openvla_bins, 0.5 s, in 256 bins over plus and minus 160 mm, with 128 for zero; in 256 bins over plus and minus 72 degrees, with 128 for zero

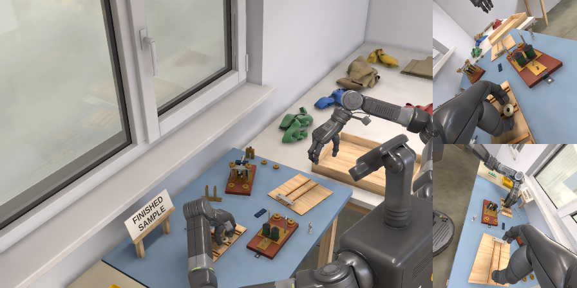R 389 46 1699, 3 84 54, -89 27 -36, 69, tips 15 5 125, 24 88 125, 6 89 125, -10 40 66, -22 39 59. L 27 317 1603, 5 82 56, -59 48 -65, 36, tips 15 -21 124, 24 -72 125, 6 -72 125, -10 -40 66, -21 -39 60. Base. Camera 1167, -4 -84 -54

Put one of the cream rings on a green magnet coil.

128 128 128 128 128 128 184 128 128 128 128 128 128 128 128 128 128 128 128 128 128 128 129 132 131 128 128 128 87 128 127 128 128 130 128 128 130 128 128 128 128 128 128 128 128 128 128
